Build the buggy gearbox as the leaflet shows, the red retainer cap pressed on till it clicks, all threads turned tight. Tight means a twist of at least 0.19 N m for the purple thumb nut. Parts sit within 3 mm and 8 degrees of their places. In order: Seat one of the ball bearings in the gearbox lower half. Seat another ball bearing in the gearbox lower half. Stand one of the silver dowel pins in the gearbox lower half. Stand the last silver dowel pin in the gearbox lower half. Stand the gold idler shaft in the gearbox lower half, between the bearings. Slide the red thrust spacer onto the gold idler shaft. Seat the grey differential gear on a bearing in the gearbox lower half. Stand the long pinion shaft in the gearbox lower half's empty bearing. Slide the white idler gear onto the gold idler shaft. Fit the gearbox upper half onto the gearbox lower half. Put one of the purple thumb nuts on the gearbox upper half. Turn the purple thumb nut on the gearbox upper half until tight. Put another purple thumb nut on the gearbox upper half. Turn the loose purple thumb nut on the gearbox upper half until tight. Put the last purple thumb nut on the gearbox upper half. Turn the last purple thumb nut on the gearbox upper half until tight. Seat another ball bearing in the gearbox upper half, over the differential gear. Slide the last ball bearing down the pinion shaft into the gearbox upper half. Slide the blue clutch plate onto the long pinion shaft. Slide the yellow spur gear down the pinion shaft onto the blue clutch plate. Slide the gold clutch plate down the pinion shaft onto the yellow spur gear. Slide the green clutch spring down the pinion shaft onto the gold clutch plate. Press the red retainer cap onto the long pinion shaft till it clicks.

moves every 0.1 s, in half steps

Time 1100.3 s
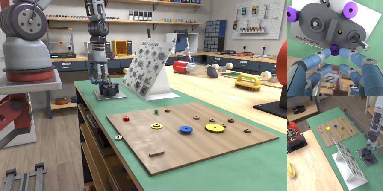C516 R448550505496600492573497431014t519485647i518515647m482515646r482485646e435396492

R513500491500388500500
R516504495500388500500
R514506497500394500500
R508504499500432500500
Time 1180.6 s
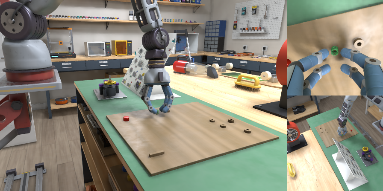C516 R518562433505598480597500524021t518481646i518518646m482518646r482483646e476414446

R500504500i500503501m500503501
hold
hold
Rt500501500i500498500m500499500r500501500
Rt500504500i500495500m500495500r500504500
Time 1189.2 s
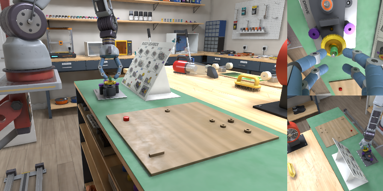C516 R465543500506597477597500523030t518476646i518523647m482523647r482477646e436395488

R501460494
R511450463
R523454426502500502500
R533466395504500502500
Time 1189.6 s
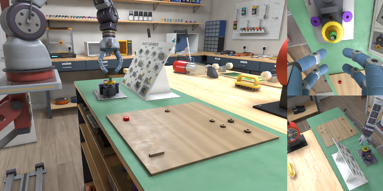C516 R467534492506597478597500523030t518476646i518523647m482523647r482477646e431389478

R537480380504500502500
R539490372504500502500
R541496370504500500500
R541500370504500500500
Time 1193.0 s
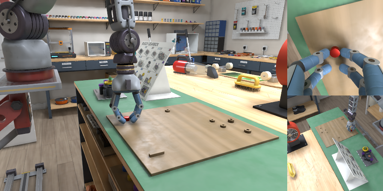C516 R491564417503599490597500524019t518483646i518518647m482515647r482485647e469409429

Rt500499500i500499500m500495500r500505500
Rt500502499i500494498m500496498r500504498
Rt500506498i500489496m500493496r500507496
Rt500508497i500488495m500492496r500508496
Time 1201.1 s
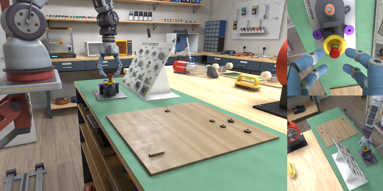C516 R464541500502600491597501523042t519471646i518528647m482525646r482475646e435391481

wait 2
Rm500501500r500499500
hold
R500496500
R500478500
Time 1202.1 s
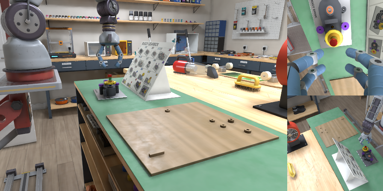C516 R466526497502600491597500523042t518471646i518529647m482529646r482471646e424385470

R561436422
R572470405
R568496410
R552516429
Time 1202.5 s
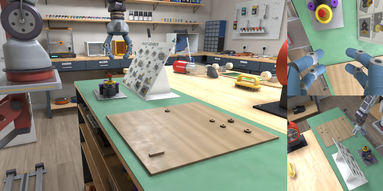C516 R479517480501600492597501523042t518471646i518529647m482529646r482471646e423383460

R534524453
R518518476
hold
hold
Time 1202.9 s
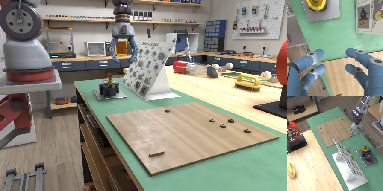C516 R484520473501600491597501523042t518471646i518529647m482529646r482471646e428384459

R500502500
hold
hold
hold
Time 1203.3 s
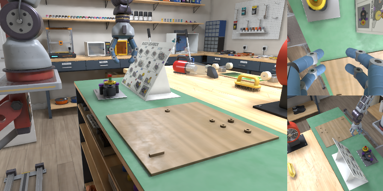C516 R484521473502600491597501523042t518471646i518529647m482529646r482471646e428384459

hold
hold
hold
hold
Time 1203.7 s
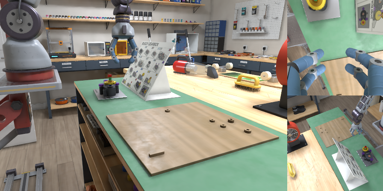C516 R484521473502600491597501523042t518471646i518529647m482529646r482471646e428384459

hold
hold
hold
hold
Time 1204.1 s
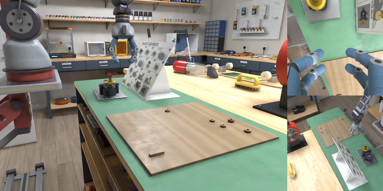C516 R484521473502600491597501523042t518471646i518529647m482529646r482471646e428384459

done
